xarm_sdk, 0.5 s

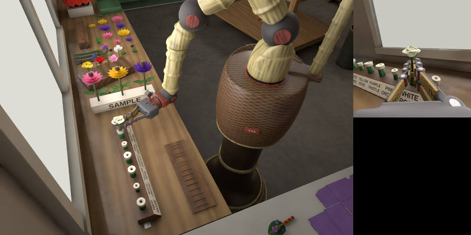R 339 -549 968, 87 -50 -3, -50 -87 0, 3. Base. Camera 936 -107 1772, -65 -21 -73, -30 95 0
arm.set_servo_cartesian([338.8, -548.6, 968.4, 178.4, -88.4, -28.1])
arm.set_gripper_position(21)
base.move(0.0, 0.0, 0.0)

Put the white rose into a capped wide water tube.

arm.set_servo_cartesian([338.5, -548.9, 968.5, 179.6, -88.3, -29.3])
arm.set_gripper_position(259)
base.move(0.1, 0.1, 0.0)
